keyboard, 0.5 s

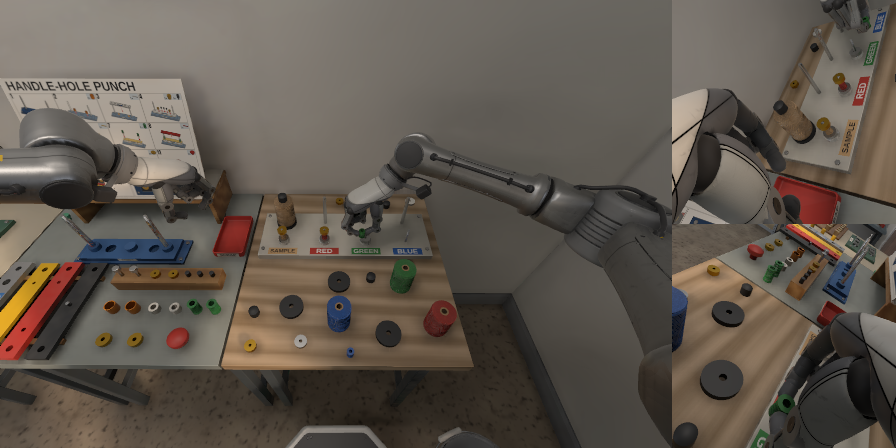R 64 537 448, 1 99 -14, -99 -1 -10, 3, tips 17 37 122, 19 63 123, 7 48 70, -11 45 62. L -299 425 413, 0 100 0, -71 0 -71, 12, tips 16 -31 122, 18 -71 123, 7 -47 80, -11 -43 71. Base. Head 0 48. Camera 649, 0 75 67, 100 0 0

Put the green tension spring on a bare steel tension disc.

R> d16 f27 w44 e1 x3
